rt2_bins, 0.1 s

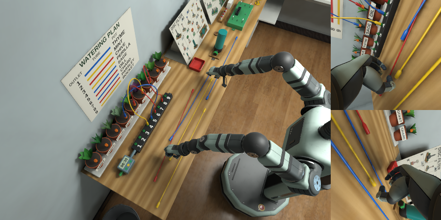R 615 -307 41, 0 -34 -94, 100 0 0, 11, tips 15 23 90, 14 56 92, 6 36 62, -9 34 55. L 623 303 41, 1 34 -94, -100 0 -1, 11, tips 15 -23 90, 14 -56 91, 5 -37 62, -8 -33 56. Base. Camera 495 602 1151, 23 -43 -88, -89 -46 -1

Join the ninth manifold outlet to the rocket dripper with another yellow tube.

0 129 129 123 128 128 128 220 128 128 128 128 128 128 128 128 128 128 128 128 128 128 123 128 128 127 222 128 128 128 128 128 128 128 128 128 128 128 128 128 128 128
